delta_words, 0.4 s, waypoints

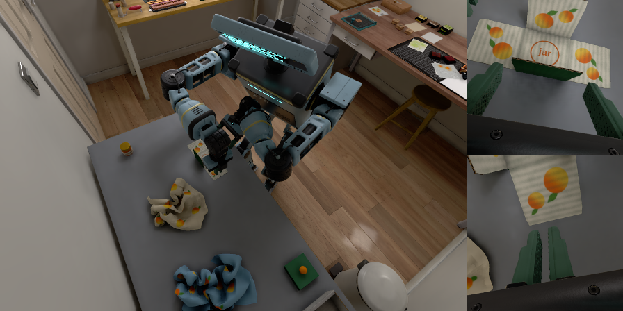R -25 869 488, 0 100 0, 81 0 58, 9. L -20 863 632, -60 67 -45, -60 0 80, 90. Base. Camera 930, 4 84 55, 100 -5 0

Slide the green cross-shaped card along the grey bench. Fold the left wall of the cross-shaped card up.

R right 9 down 24 near 13 ccw 1 open 1 L left 14 down 11 near 10 tipaway 0 close 6 B500500500
